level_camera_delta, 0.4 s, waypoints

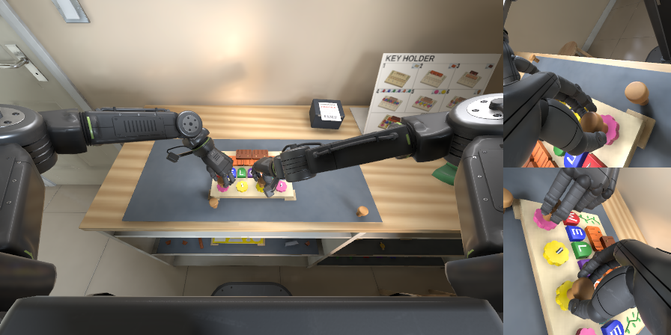R 33 510 314, 2 100 -1, -63 2 78, 26, tips 14 20 104, 20 59 106, 5 59 105, -9 36 47, -18 36 43. L -95 509 316, -2 100 0, -87 -1 50, 25, tips 14 -19 104, 20 -57 105, 5 -57 105, -9 -36 47, -18 -35 43. Base. Head 0 54. Camera 575, 0 81 59, 100 0 0

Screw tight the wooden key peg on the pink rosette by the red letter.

R500498501500427502501t500499500i500501500m500501499r500500500l500500500 L499499500500426499502t500500499i500499500m500499500r500500500l500500500 B500500500
